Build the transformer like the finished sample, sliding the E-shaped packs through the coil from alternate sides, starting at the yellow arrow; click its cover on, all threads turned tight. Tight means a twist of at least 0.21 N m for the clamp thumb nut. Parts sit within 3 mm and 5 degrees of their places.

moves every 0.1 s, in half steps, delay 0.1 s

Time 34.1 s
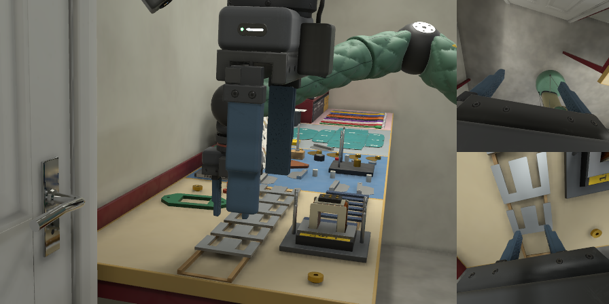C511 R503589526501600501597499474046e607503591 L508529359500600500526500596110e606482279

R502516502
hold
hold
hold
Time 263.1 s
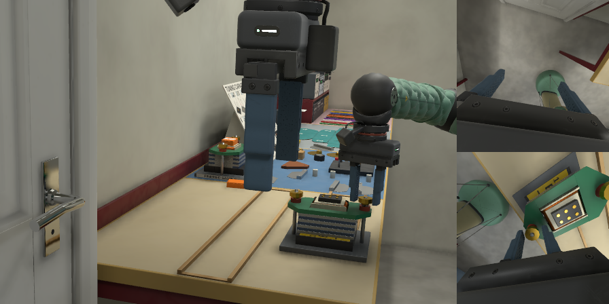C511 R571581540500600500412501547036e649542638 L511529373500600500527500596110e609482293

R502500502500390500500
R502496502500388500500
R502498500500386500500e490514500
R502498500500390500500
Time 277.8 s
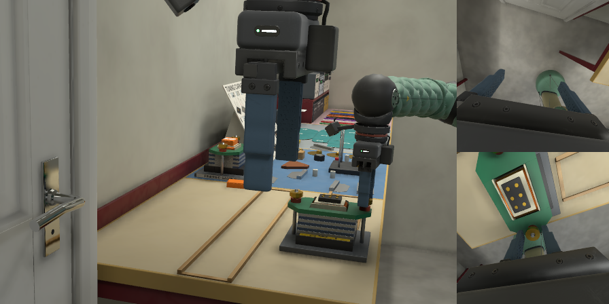C511 R571582539500600500530500595036e650537637 L511529373500600500527500596110e609482293

R502498502500388500500
R502496500500386500500
R502498500500388500500e490514500
R502498502500388500500
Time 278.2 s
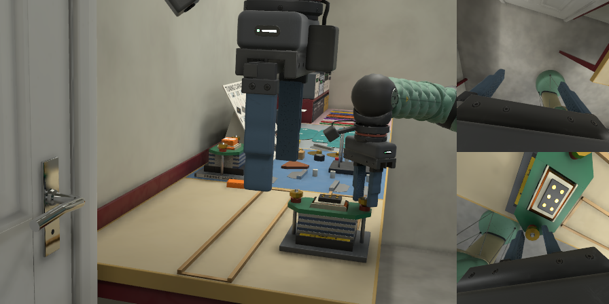C511 R571582539500600500450500587036e649540637 L511529373500600500527500596110e609482293

R502498502498388500500
R502498500498390500500e492514499
R502498500500388500500
R504498499500388500500
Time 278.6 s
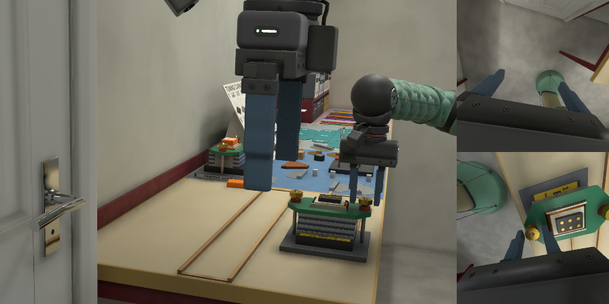C511 R571582540500600499403500523036e649543638 L511529373500600500527500596110e609482293

R502498502500388500500e492510499
R502498502500390500500
R502498500500390500500
R502500500500388500500e490516500
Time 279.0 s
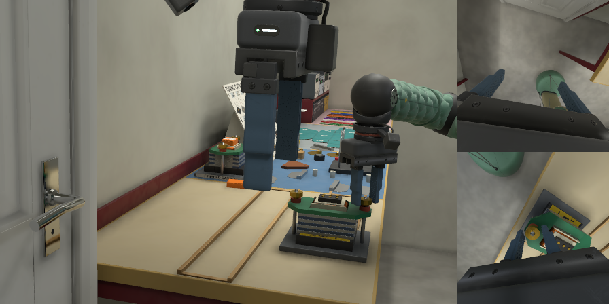C511 R571582539501600500417501444036e648545638 L511529373500600500527500596110e609482293

R502498502500390500500
R502496502500388500500
R502496502500386500500e492514499
R502498500500388500500
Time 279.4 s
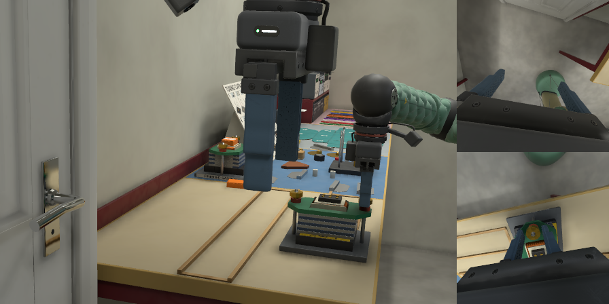C511 R571582540501600500485501401036e646548638 L511529373500600500527500596110e609482293

R504498499500390500500e494514501
R502498500500398500500
R502498502500432500500
hold
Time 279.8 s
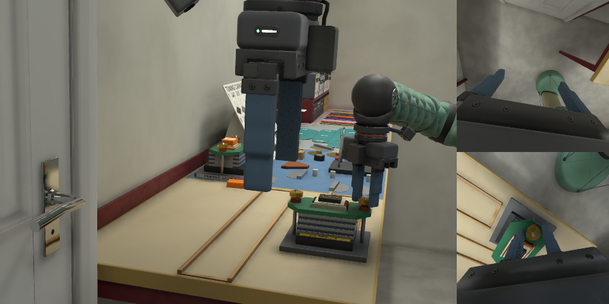C511 R571582539500600501557500418036e646551638 L511529373500600500527500596110e609482293

hold
R502498500500500500464
hold
hold
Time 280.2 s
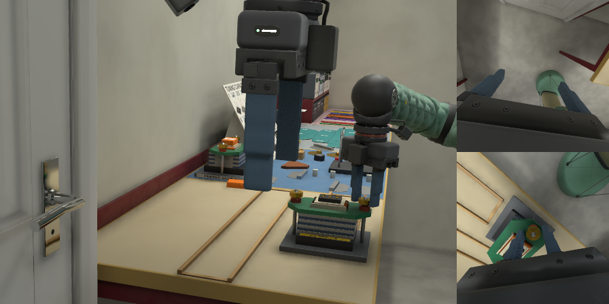C511 R571582539500600501561500421036e645551638 L511529373500600500527500596110e609482293

hold
R503498504500508500500
R503498504500546500500e500490498
R502498502500588500500
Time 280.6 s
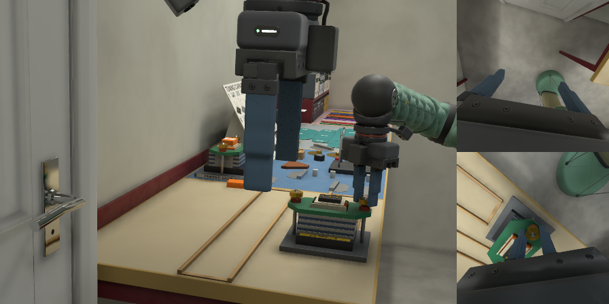C511 R571582539501600500557500418026e645551638 L511529373500600500527500596110e609482293

R502498502500608500500
R502498502500612500500e500492500
R502498502500612500500
R502498502500612500500e500488498
